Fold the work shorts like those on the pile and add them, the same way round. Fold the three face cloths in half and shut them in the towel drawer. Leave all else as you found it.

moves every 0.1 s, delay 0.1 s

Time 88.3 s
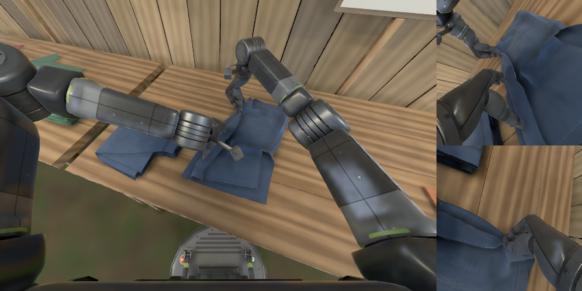C556 R523610374535588469434547559000t514541625i521550626m505550626r488547621l472549609e559566309 L497607325484598511452501412096t515513623i521394624m504394625r488393621l472396602e417535303 E500547

L505500496502501504500
L504504497501501503500
L503508498
L501510499500500501500
L498510500e502503501
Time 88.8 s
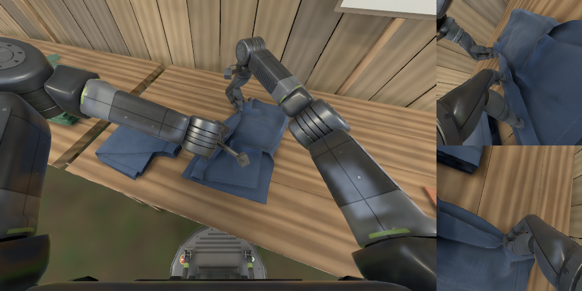C556 R522610374535588469434547559000t514541625i521550626m505550626r488547621l472549609e559566309 L498609324480597512451501413096t515513623i521394624m504394625r488393621l472396602e421536305 E500547

L494506502e496501499
L490502505
L488500506
L487499507
L488499506
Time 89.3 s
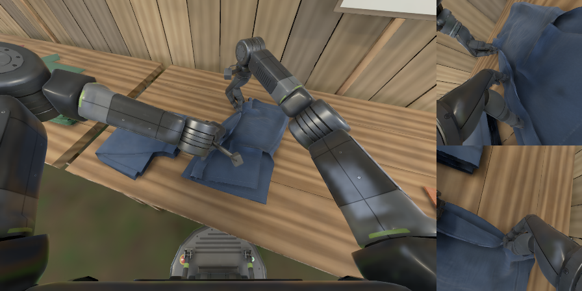C556 R522610374535588469434547559000t514541625i521550626m505550626r488547621l472549609e559566309 L494612327479597512451500413096t515513623i521394624m504394625r488393621l472396602e417537303 E500547

L488499506
L488499506
L487499506
L488499506
L488499506
